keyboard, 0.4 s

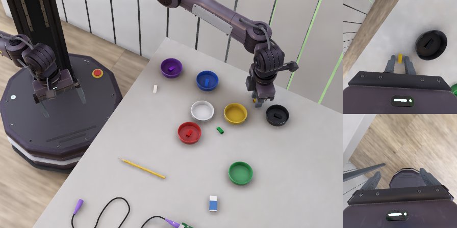R -301 1429 876, 20 97 -16, -92 13 -36, 110. L 294 1406 895, 0 100 0, 18 0 -98, 26. Camera 2219, 2 86 51, 100 -2 0

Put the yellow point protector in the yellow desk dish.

L> x26
